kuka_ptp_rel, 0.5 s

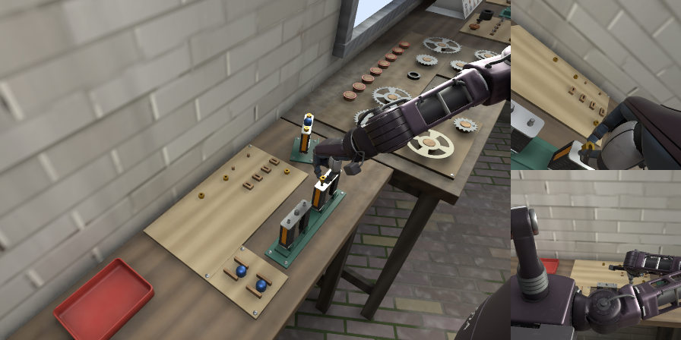R joints 112 70 -125 134 46 -66 84, 436 -241 987, 0 0 -100, 99 -15 0, 2, tips 13 29 105, 14 50 106, 5 38 53, -9 36 47, -18 35 43. Torso joints 695. Base. Camera 223 276 1536, 44 -56 -70, -79 -62 1

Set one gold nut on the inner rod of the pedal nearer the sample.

PTP_REL {A1 -0.46, A2 0.30, A3 -0.24, A4 -0.18, A5 -0.64, A6 0.45, A7 -0.05}
GRIP(0.4)
